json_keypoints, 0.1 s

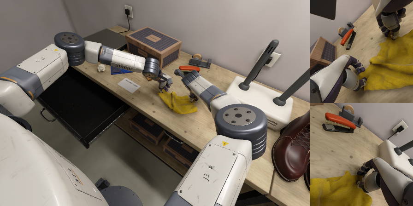R 725 -54 915, -4 1 -100, 97 -24 -4, 14, tips 15 32 124, 24 61 125, 6 62 125, -10 40 66, -21 39 60. L 677 117 915, -5 1 -100, -99 10 5, 19, tips 15 -31 123, 23 -64 125, 6 -65 124, -10 -40 65, -21 -39 59. Base. Camera 166 -186 1510, 52 37 -77, 61 -79 3
{"right": {"points": [730.0, -55.0, 1035.3, 708.8, -49.6, 916.1, 741.9, -57.7, 914.7], "thumb": [15.0, 32.4, 124.3], "index": [24.0, 61.2, 125.1], "middle": [6.4, 61.8, 125.1], "ring": [-9.8, 40.2, 65.9], "little": [-21.4, 39.4, 59.5]}, "left": {"points": [682.5, 116.2, 1034.6, 657.7, 119.0, 915.6, 696.2, 115.0, 913.8], "thumb": [15.3, -30.7, 123.2], "index": [23.3, -63.9, 124.6], "middle": [6.5, -65.0, 124.4], "ring": [-10.1, -40.0, 65.3], "little": [-21.2, -39.1, 58.8]}, "base": [0.0, 0.0, 0.000]}

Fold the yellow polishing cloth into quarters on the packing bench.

{"right": {"points": [727.2, -53.7, 1034.3, 712.1, -49.8, 914.8, 732.8, -54.9, 913.9], "thumb": [16.0, 43.4, 121.3], "index": [23.0, 57.2, 124.1], "middle": [6.4, 56.8, 123.1], "ring": [-9.8, 40.2, 62.9], "little": [-21.4, 39.4, 56.5]}, "left": {"points": [679.8, 117.5, 1034.6, 663.8, 119.4, 915.2, 684.2, 117.2, 914.2], "thumb": [16.0, -41.9, 121.0], "index": [22.7, -56.8, 123.6], "middle": [6.5, -57.8, 123.4], "ring": [-10.1, -40.0, 63.0], "little": [-20.1, -38.8, 56.4]}, "base": [0.0, 0.2, 0.000]}
